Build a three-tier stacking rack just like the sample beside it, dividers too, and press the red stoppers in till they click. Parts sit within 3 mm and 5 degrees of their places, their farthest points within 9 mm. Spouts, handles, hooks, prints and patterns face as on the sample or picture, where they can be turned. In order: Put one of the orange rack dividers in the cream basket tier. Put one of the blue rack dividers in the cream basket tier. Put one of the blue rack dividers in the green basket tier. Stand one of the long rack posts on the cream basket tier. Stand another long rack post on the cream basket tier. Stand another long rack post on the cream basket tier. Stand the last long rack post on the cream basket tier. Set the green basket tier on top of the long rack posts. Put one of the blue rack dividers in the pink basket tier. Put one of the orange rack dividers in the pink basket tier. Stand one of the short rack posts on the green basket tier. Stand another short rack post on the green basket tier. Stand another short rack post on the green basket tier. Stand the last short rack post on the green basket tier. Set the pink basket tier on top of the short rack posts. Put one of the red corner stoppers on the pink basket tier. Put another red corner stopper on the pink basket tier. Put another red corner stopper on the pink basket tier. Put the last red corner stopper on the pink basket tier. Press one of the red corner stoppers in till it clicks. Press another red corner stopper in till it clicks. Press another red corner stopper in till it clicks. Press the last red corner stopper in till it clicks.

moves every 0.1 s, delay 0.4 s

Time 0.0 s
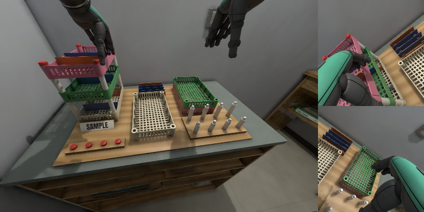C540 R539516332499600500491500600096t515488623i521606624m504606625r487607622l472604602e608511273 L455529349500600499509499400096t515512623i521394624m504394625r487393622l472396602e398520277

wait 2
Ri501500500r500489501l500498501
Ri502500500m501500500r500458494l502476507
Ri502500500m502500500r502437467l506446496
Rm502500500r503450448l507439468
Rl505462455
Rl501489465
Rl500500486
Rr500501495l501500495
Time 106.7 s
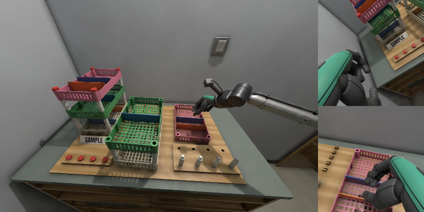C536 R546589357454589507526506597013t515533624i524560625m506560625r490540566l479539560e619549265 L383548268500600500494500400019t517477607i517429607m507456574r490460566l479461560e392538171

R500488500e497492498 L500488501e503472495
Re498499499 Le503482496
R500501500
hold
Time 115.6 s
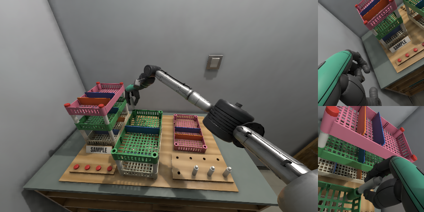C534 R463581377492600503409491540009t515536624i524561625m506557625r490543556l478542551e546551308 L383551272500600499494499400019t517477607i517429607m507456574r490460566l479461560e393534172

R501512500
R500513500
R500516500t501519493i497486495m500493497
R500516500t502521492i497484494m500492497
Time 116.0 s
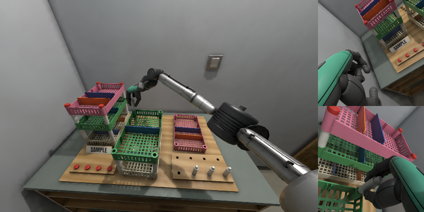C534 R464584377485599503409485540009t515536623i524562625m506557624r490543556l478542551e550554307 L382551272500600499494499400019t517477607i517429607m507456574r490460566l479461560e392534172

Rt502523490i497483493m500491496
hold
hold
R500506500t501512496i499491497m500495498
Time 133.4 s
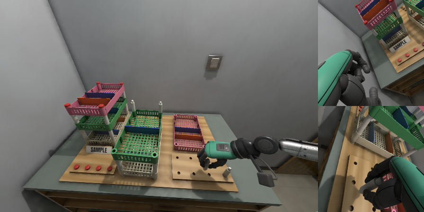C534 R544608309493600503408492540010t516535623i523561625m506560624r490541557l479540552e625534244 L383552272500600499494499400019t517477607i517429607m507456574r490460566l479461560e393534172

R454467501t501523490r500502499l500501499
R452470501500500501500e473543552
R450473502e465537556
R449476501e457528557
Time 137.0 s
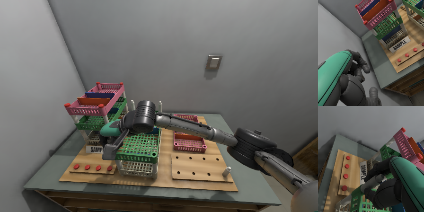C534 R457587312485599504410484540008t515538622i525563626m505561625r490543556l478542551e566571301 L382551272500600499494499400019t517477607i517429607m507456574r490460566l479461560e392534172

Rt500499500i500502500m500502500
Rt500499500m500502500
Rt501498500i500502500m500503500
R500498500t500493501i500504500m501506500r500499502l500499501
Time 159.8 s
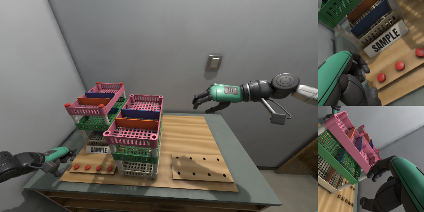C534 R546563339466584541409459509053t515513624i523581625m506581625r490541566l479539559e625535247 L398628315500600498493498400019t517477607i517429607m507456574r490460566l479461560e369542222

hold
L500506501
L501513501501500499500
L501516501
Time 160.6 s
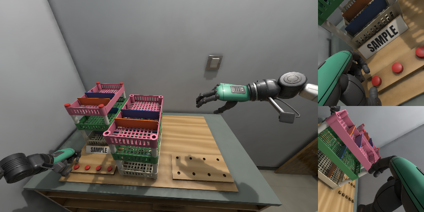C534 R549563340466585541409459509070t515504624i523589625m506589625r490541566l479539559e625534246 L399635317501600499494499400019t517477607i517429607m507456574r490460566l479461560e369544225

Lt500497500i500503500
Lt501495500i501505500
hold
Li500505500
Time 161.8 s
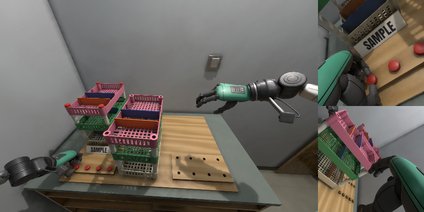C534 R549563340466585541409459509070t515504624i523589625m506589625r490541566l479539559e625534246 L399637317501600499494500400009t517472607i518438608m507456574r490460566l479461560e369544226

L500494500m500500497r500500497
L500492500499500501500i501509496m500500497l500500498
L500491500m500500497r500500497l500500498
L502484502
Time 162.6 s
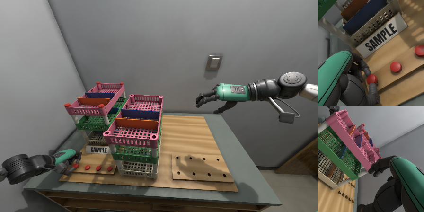C534 R549563340466585541409459509070t515504624i523589625m506589625r490541566l479539559e625534246 L399631317500600499494499400007t518469606i518438608m507456567r490460559l479460554e369543224

L522445512
L521445512m500499499r499499499l500499499
L521445512
R500499500 L521445512
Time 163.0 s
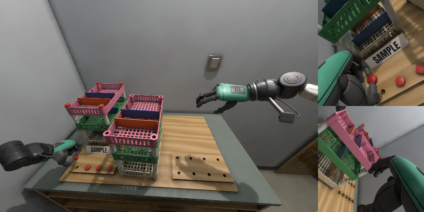C534 R549563340466585541409459509070t515504624i523589625m506589625r490541566l479539559e625534246 L405615320500600499494499400007t518469606i518438608m507456564r490459557l478459552e369541223

L522445511
L521445511
L521445512
Re499500500 L522446512e505490531
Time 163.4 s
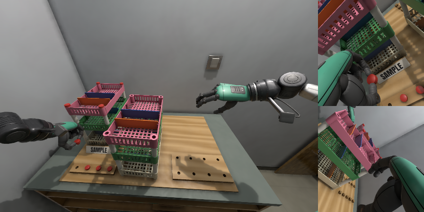C534 R549563340466585541409459509070t515504624i523589625m506589625r490541566l479539559e625534246 L413593325499600499493499400008t518469606i518438608m507455563r490458556l478458551e369540228

L524447513500500499500
L529453516
L537462520
L545477524
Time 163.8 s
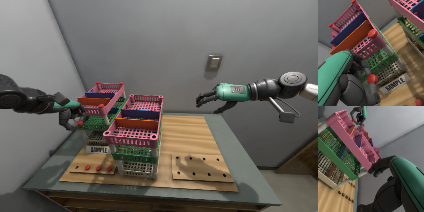C534 R549563340466585541409459509070t515504624i523589625m506589625r490541566l479539559e625534246 L423568330499600499493499400008t518469606i518438608m507455563r490458556l478458551e371538239

L550491527e526491549
L552502529e529493547
L552505529501500500500e532494544
L552508528e534497541
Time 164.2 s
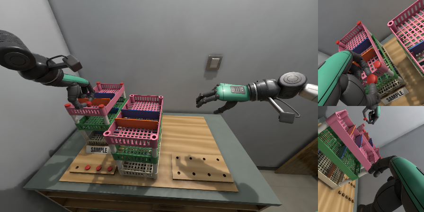C534 R549563340466585541409459509070t515504624i523589625m506589625r490541566l479539559e625534246 L436555338500600498493498400008t518469606i518438608m507455563r490458556l478458551e377534257

L552507528e538495538
L552508528
L552508528
L552508528
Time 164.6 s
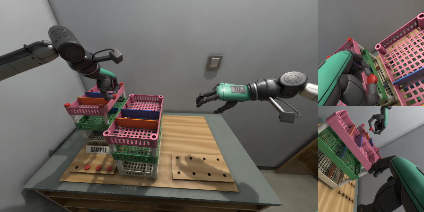C534 R549563340466585541409459509070t515504624i523589625m506589625r490541566l479539559e625534246 L457556349500600498493498400008t518469606i518438608m507455563r490458556l478458551e390530275

L552508528
L551508529
L549508527e550498517
L538510521
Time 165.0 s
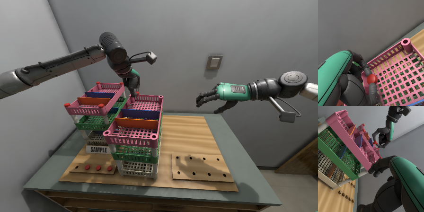C534 R549563340466585541409459509070t515504624i523589625m506589625r490541566l479539559e625534246 L481560361499600498493498400008t518469606i518438608m507455563r490458556l478458551e408529289

L524510514
L510508507
hold
hold
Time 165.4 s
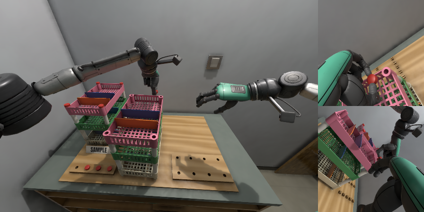C534 R549563340466585541409459509070t515504624i523589625m506589625r490541566l479539559e625534246 L499563371499600498493498400008t518469606i518438608m507455563r490458556l478458551e428529296

hold
hold
L500505500
L500509500
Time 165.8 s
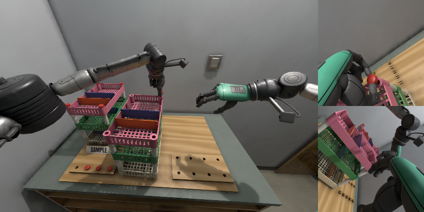C534 R549563340466585541409459509070t515504624i523589625m506589625r490541566l479539559e625534246 L501565372500600499493499400008t518469606i518438608m507455563r490458556l478458551e431530297

L499511500
L499510500
L500507500
hold
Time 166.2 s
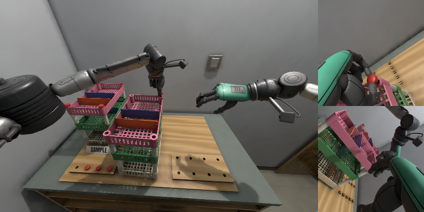C534 R549563340466585541409459509070t515504624i523589625m506589625r490541566l479539559e625534246 L501567372500600499493499400008t518469606i518438608m507455563r490458556l478458551e431531297

hold
hold
Lt500497499i500505498
Lt501500500i500501500
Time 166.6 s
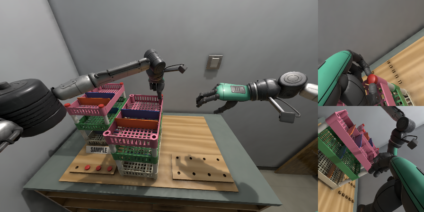C534 R549563340466585541409459509070t515504624i523589625m506589625r490541566l479539559e625534246 L501569372500600499493499400008t518469606i518438608m507455563r490458556l478458551e430532297

Lt500501500i500499500
Lt500502500i501498500
Lt499503500i500498500
Lt500503500i500497500
Lt499504500i499497500
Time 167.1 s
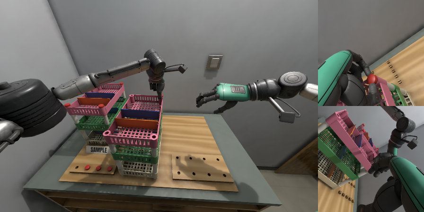C534 R549563340466585541409459509070t515504624i523589625m506589625r490541566l479539559e625534246 L501569372500600499493499400009t519470607i518437609m507455563r490458556l478458551e431532297

Lt499501500i499497500m500501505r500500503l501502502
Lm500502507r500501504l500501503
Li500499499m500501508r500501507l501502506
L500498500t500503500i500497499m500500506l500501503
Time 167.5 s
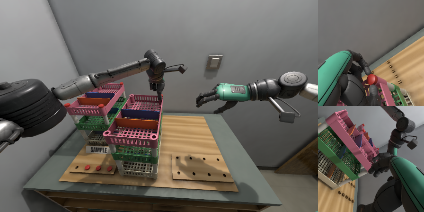C534 R549563340466585541409459509070t515504624i523589625m506589625r490541566l479539559e625534246 L501570372500600499493499400015t518474607i518433609m507455563r490458556l478458551e430532297

L500496500m500499504r500501504l501502503
L497491498r500500502l501501503
L494485496r500500502
L482482489m500500501r500500502
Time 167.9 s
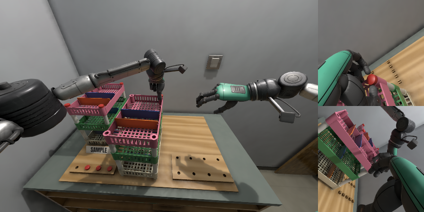C534 R549563340466585541409459509070t515504624i523589625m506589625r490541566l479539559e625534246 L501569372500600499493499400015t517475607i517432608m507457572r490459563l478460556e431532297

L466484479e461494489
L453488471e446496482
L449489467e445498477
L448490467e448501474
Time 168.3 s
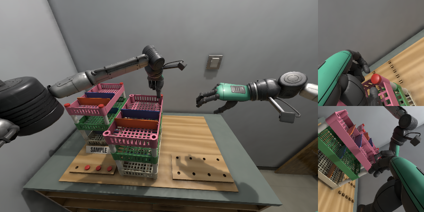C534 R549563340466585541409459509070t515504624i523589625m506589625r490541566l479539559e625534246 L498564370500600499493499400019t517477607i517430608m507456574r490460566l479461559e427531296

L449489468e452501471
L450489468e453501466
L450490467
L449490467
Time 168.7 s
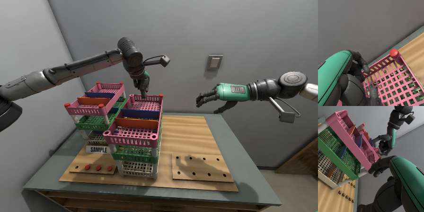C534 R549563340466585541409459509070t515504624i523589625m506589625r490541566l479539559e625534246 L479560358500600500493500400019t517477607i517430608m507456574r490460566l479461559e406529288

L448491467499500500500
L449497468
L451508469
L457524473
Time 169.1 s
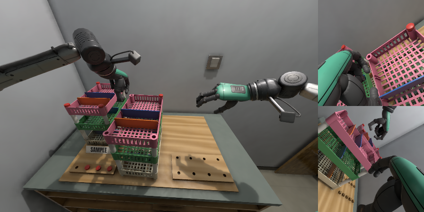C534 R549563340466585541409459509070t515504624i523589625m506589625r490541566l479539559e625534246 L456555344500600500493500400019t517477607i517430608m507456574r490460566l479461559e388531274

L466540479
L474551484
L479555487
L481556488
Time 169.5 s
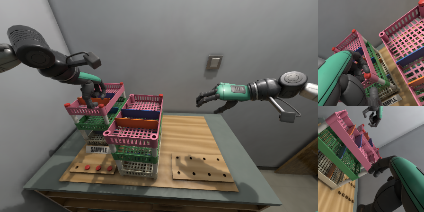C534 R549563340466585541409459509070t515504624i523589625m506589625r490541566l479539559e625534246 L437560332500600500493500400019t517477607i517430608m507456574r490460566l479461559e376535254

L481557488
L481556488
L481556488
L482556488
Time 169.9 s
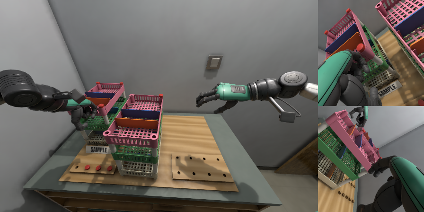C534 R549563340466585541409459509070t515504624i523589625m506589625r490541566l479539559e625534246 L429580327500600499493499400019t517477607i517430608m507456574r490460566l479461559e371540239

L481556488
L481556488
L482556488
L484550489
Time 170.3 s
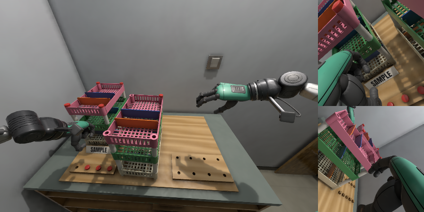C534 R549563340466585541409459509070t515504624i523589625m506589625r490541566l479539559e625534246 L421606322501600499493499400019t517477607i517429608m507456574r490460566l479461559e369542230

L487539492
L492524495
L496510498
L499502499
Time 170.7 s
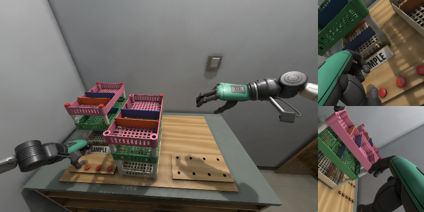C534 R549563340466585541409459509070t515504624i523589625m506589625r490541566l479539559e625534246 L415625318501600499493499400019t517477607i517429608m507456574r490460566l479461559e369544227

hold
hold
L500505500
L500511500
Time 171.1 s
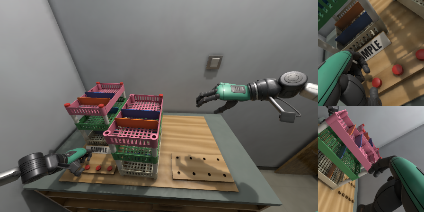C534 R549563340466585541409459509070t515504624i523589625m506589625r490541566l479539559e625534246 L413631316501600499494499400019t517477607i517429608m507456574r490460566l479461559e369545228

L500514500
L500512500
L500507500501500501500
L500503500
hold
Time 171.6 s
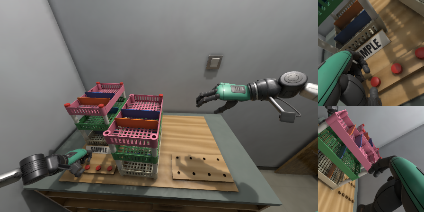C534 R549563340466585541409459509070t515504624i523589625m506589625r490541566l479539559e625534246 L413634316501600499494499400019t517477607i517429608m507456574r490460566l479461559e370546229

Lt500497500i500503500
Lt500495500i500505500
Li500505500
Lt500497500i500498500
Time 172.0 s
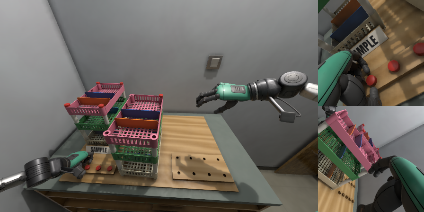C534 R549563340466585541409459509070t515504624i523589625m506589625r490541566l479539559e625534246 L413637316500600500494500400019t517477607i517429608m507456574r490460566l479461559e370547230

hold
Lt500498500
Lt500498500
Lt500497500
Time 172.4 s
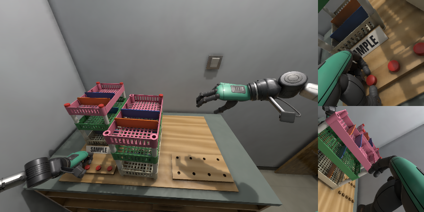C534 R549563340466585541409459509070t515504624i523589625m506589625r490541566l479539559e625534246 L413637316500600500494500400012t517473607i517434608m507456574r490460566l479461559e370547229

Lt500500499i500502499
Lt500498498i500505498m500500498r500500498l500499499
L500500500t501495497i501508498m500500497r500500497l501500497
Li501506498m500500497l501500497
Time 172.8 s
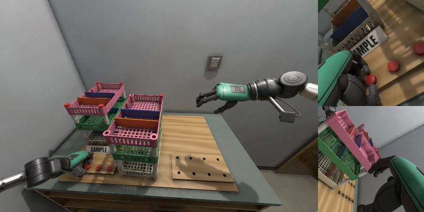C534 R549563340466585541409459509070t515504624i523589625m506589625r490541566l479539559e625534246 L413637316500600500494500400013t517471607i517430608m507456574r490460566l479461559e370547230

Lt501494498i501505499m500500497r500500497l501500497
Lt500493498m500500497r500500497
Lm500500497l500500498
L500497501t500492497i500505499m500500497r500500497l500500498
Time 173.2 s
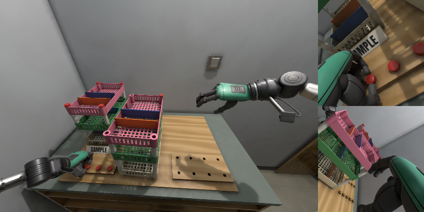C534 R549563340466585541409459509070t515504624i523589625m506589625r490541566l479539559e625534246 L413637316500600500494500400008t518469605i518436606m507456571r490460564l479461557e370547229

L500494501m500500497l500499498
L500492501i501506498m500500497r500499497l500499498
L500490501500500499500t501492496m500500497
L502484500500501499500r500499498l500499499
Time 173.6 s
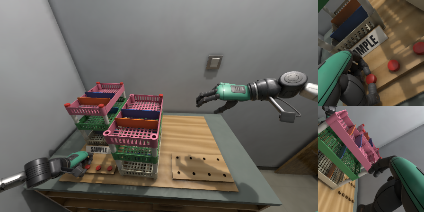C534 R549563340466585541409459509070t515504624i523589625m506589625r490541566l479539559e625534246 L413637316500600500494500400007t517468606i518436606m507456568r490460561l479461554e370547229

L506476499500503500500m500499498r500499498l500499499
L513463498500507500500
L517452498499511500500
L521445498499513500500r500498499l500499499
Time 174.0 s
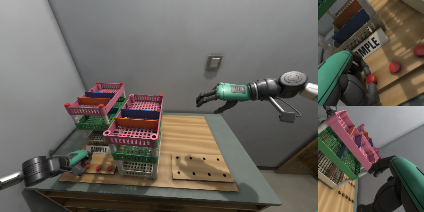C534 R549563340466585541409459509070t515504624i523589625m506589625r490541566l479539559e625534246 L413633316501600500493500400007t517468606i518436607m507456564r490459558l479460552e370545228

L522444498500513500500
L521445498500512500500
L521445498500512500500
L521445497499513500500
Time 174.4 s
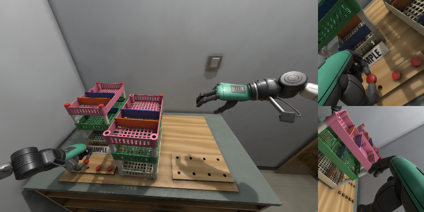C534 R549563340466585541409459509070t515504624i523589625m506589625r490541566l479539559e625534246 L418618316501600500482500402007t518468606i518436607m507455563r490458556l478459551e369541224

L522445497499513500500
L524446498499513499500
L527447498500513499500
L533453497500513500500
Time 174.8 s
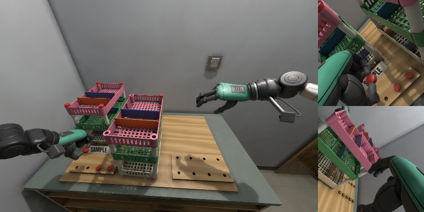C534 R549563340466585541409459509070t515504624i523589625m506589625r490541566l479539559e625534246 L426595315500600500466500406007t518468606i518436607m507455563r490457556l478458550e369539223

L541459496500514500500e503499538
L548468495499514500500e507497546
L553475495500513500500e511496549
L556483495500512500500e515496551
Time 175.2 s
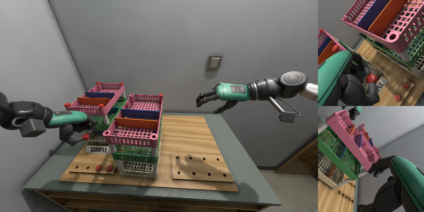C534 R549563340466585541409459509070t515504624i523589625m506589625r490541566l479539559e625534246 L436573314500600500449500414007t518468606i518436607m507455563r490457556l478458550e369539231

L557486495500513499500
L558493494499513499500
L558500493499513499500
L558506494500512500500
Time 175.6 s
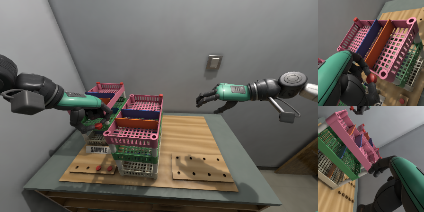C534 R549563340466585541409459509070t515504624i523589625m506589625r490541566l479539559e625534246 L456561311499600500434500425007t518468606i518436607m507455563r490457556l478458550e374537251

L555510495501512500500
L542513496501509499500
L527514497500506499500
L511509498
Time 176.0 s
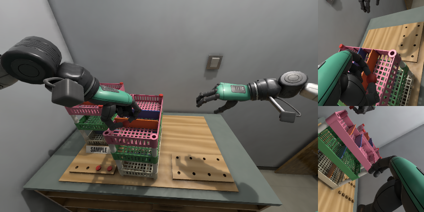C534 R549563340466585541409459509070t515504624i523589625m506589625r490541566l479539559e625534246 L479559308499600499421499439007t518468606i518436607m507455563r490457556l478458550e385537271

L503503499
L499500500501500499500e499496498
Le498498498
hold
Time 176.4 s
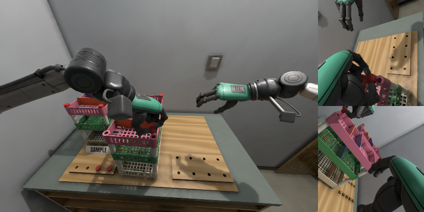C534 R549563340466585541409459509070t515504624i523589625m506589625r490541566l479539559e625534246 L494564307499600499415499448007t518468606i518436607m507455563r490457556l478458550e393538280

L499502500
L497506500
L497509499501500500500
L498510499
